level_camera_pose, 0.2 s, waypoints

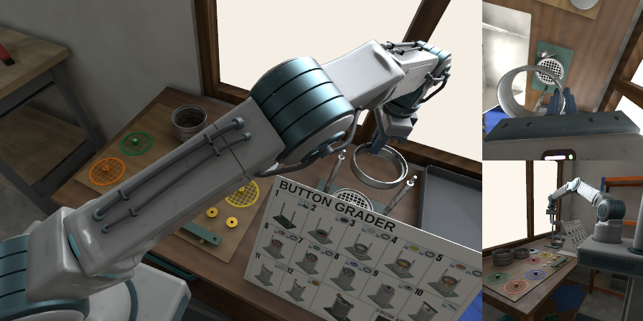R 333 515 459, -1 100 0, 14 0 99, 8. Base. Camera 753, 1 78 63, 100 -2 0
R583629365499600500514500599008 B500500500

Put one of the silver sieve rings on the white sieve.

R583644365500600500514500599000
